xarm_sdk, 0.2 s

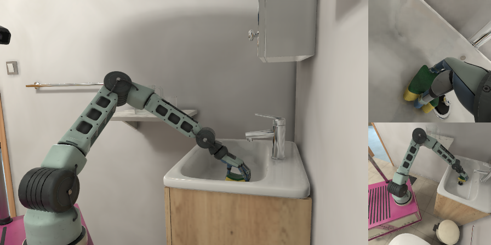R 964 -106 729, 15 0 -99, 69 -71 11, 72, tips 13 -5 105, 17 78 107, 4 80 105, -11 79 102, -24 78 91. Camera 238 -1014 1153, 46 87 -16, 88 -47 -3
arm.set_servo_cartesian([964.1, -106.3, 729.1, 173.8, -6.2, 45.0])
arm.set_gripper_position(756)
arm.move_thumb(13.3, -5.4, 104.8)
arm.move_index(17.1, 77.7, 107.3)
arm.move_middle(3.6, 80.2, 105.4)
arm.move_ring(-10.6, 79.2, 101.8)
arm.move_little(-23.7, 77.9, 90.7)

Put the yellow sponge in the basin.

arm.set_servo_cartesian([963.7, -106.3, 721.3, 173.5, -6.3, 44.6])
arm.set_gripper_position(596)
arm.move_thumb(12.7, 3.2, 106.7)
arm.move_index(17.2, 77.5, 106.3)
arm.move_middle(3.6, 79.2, 105.1)
arm.move_ring(-10.5, 77.1, 101.9)
arm.move_little(-23.7, 78.4, 90.4)
